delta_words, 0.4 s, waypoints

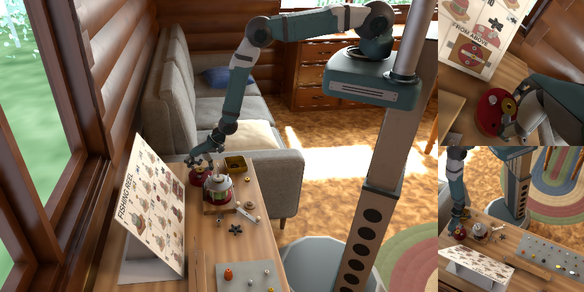R -91 803 1065, -1 100 -10, -97 1 22, 27, tips 16 18 107, 17 76 107, 6 43 74. Base. Camera 839, -1 54 84, 100 1 0

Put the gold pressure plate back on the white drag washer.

R down 3 tipaway 0 close 4t500506500i501495501m500500500 B500500500
